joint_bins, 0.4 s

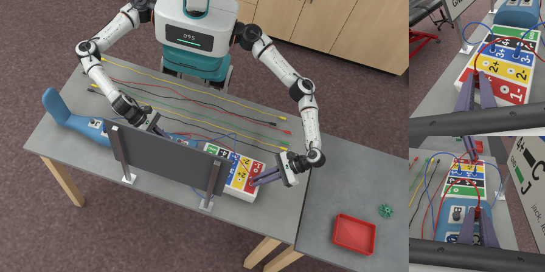R joints 84 27 -83 80 -65 49 -39, 566 64 152, 12 79 -60, 99 -16 -1, 11. L joints 69 61 -64 48 -51 80 -84, 586 414 94, 35 -71 -61, -90 -44 0, 11. Torso joints 312. Base. Camera 1198 262 1449, -48 -6 -87, -26 96 8

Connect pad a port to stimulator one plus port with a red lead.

128 128 128 128 128 128 127 51 129 128 128 128 127 128 129 52 129 128 128 128
